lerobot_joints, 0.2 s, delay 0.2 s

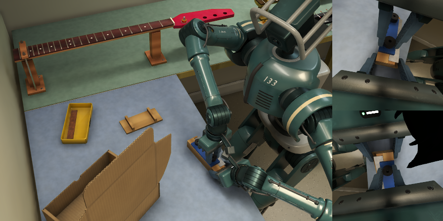R joints 121 -12 -113 88 -56 65 158, 345 130 59, 0 0 -100, 95 31 0, 25. L joints 8 69 -16 134 99 -59 -36, 329 161 23, 12 -74 -66, -97 -22 6, 57. Torso joints 382. Base. Camera 772 829 1116, -24 -66 -72, -94 35 -1
{"right_j1.pos": 120.8, "right_j2.pos": -12.2, "right_j3.pos": -112.9, "right_j4.pos": 88.3, "right_j5.pos": -55.6, "right_j6.pos": 65.2, "right_j7.pos": 158.1, "right_grip.pos": 23, "left_j1.pos": 7.9, "left_j2.pos": 69.4, "left_j3.pos": -16.5, "left_j4.pos": 133.5, "left_j5.pos": 99.1, "left_j6.pos": -58.8, "left_j7.pos": -35.7, "left_grip.pos": 52, "t1.pos": 382.3, "forward.pos": 0.0, "left.pos": 0.0, "turn_left.pos": 0.0}

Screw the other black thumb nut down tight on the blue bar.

{"right_j1.pos": 120.8, "right_j2.pos": -12.3, "right_j3.pos": -112.8, "right_j4.pos": 88.0, "right_j5.pos": -55.5, "right_j6.pos": 65.4, "right_j7.pos": 158.3, "right_grip.pos": 32, "left_j1.pos": 7.7, "left_j2.pos": 69.4, "left_j3.pos": -16.8, "left_j4.pos": 133.6, "left_j5.pos": 98.2, "left_j6.pos": -58.7, "left_j7.pos": -35.9, "left_grip.pos": 49, "t1.pos": 382.2, "forward.pos": -0.2, "left.pos": -0.1, "turn_left.pos": 0.0}
